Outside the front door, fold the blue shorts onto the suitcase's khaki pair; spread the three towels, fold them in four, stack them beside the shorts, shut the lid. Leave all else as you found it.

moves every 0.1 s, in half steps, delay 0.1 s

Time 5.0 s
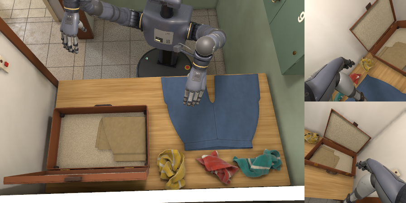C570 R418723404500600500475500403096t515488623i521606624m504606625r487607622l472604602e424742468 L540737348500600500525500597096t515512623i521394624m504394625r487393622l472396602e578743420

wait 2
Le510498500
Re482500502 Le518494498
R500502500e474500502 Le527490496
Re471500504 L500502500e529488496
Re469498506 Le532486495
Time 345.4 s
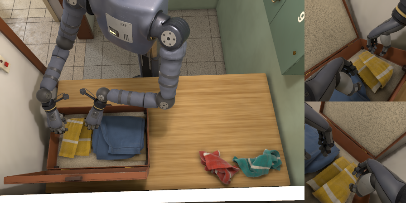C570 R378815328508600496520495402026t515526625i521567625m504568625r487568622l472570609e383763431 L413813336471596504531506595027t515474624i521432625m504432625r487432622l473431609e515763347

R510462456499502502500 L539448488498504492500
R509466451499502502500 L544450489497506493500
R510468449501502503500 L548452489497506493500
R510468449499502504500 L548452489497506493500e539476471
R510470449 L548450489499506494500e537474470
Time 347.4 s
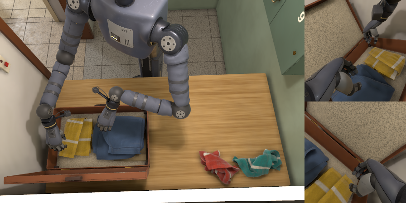C570 R382811306504600495516495401026t515526625i521567625m504568625r487568622l472570609e385767409 L435802330482598502540505592027t515474624i521432625m504432625r487432622l473431609e533763336

R500542500e500542500 L502542501e500542500
R500540500e500542500 L499540502e500542500
R500536500e500540500 L499536502e498540499
R500526500e497538501 L500526500e498536496
R499512502e497522501 Le498520496
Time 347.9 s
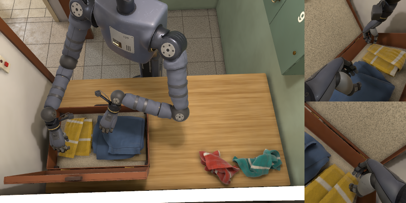C570 R382822306504600495516495401026t515526625i521567625m504568625r487568622l472570609e385778409 L435812331482598502540505592027t515474624i521432625m504432625r487432622l473431609e533774336

hold
hold
hold
hold
R501508496502500501500t500496500i500504500m500503500r500504500l501504500
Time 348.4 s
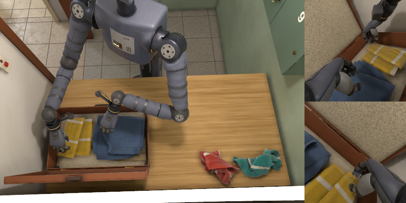C570 R382823306504600495516495401026t515526625i521567625m504568625r487568622l472570609e385781409 L435813331482598502540505592027t515474624i521432625m504432625r487432622l473431609e533777335

R500518493502502501500m500504500
R501526488502506504500
R499534487502506504500l500501500
R500536486502506504500
R499536487502506504500
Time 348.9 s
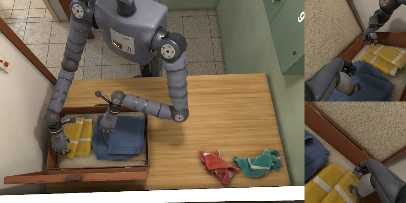C570 R381829303502600497513497401034t515523624i521571625m504572625r487572622l473574609e387781407 L435813331482598502540505592027t515474624i521432625m504432625r487432622l473431609e533777335

R500530490502504504500
R500526493
R499522497500502500500
R500518500
R500516500
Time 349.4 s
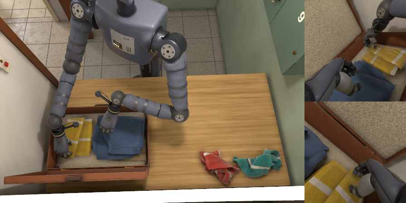C570 R381837301500600499510499400034t515522624i521571625m504572625r487572622l473574609e390780403 L435813331482598502540505592027t515474624i521432625m504432625r487432622l473431609e533777335

R500516500
R500516500
R502516501
R500514500
R500510500
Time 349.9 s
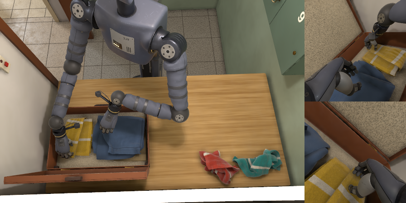C570 R381841301500600498510498400034t515522624i521571625m504572625r487572622l473574609e391780403 L435813331482598502540505592027t515474624i521432625m504432625r487432622l473431609e533777335

hold
hold
hold
R500504500504500501500t501500500
R500506500506500502500
R501504498504500501500
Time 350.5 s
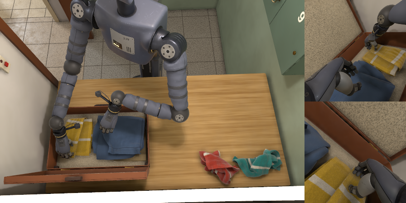C570 R381842301500600500510500400034t515523624i521571625m504572625r487572622l473574609e391780402 L435813331482598502540505592027t515474624i521432625m504432625r487432622l473431609e533777335

hold
Rt501499500
R500504500500500500500
hold
Rt501503500i500496500m500496500r500495500l500496500
R501502503t500504500m500495500r500494500l500495500
R501502506i500495500m500495500r500494500l500495500
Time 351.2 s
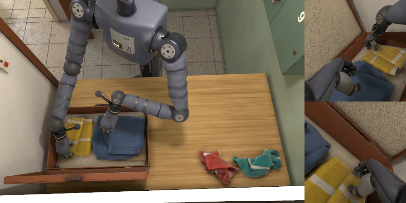C570 R381842301500600502510502400033t515523624i521570625m504571625r487571622l473573609e391779400 L435813331482598502540505592027t515474624i521432625m504432625r487432622l473431609e533777335

R500502507t500504500i500495500m500495500r500494500l500495500
R498502506t501504500i500495500m500495500r500494500l500495500
R498502506t501504500i500495500m500495500r500494499l500495500
R499502509t501504500i500494500m500494500r500494499l500495500
R499504509t501505500i500494500m500494500r500494500l500495500
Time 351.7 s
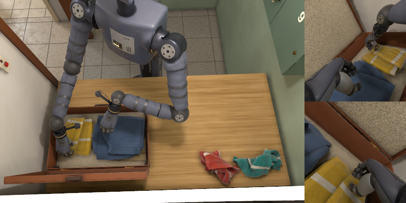C570 R381842302500600502510502400022t514527624i521564626m504564626r487561622l472565609e391780402 L435813331482598502540505592027t515474624i521432625m504432625r487432622l473431609e533777335

R499504509t500505500i500493499m500493499r500495500l500495500
R499502509t500506500i500492499m500493499r500495500l500495500
R499504509t500502500i500492499m500492499r500494500l500495500
R499504509i500497499m500493499r500494500l500495500
Rm500492499r500494500l500495500
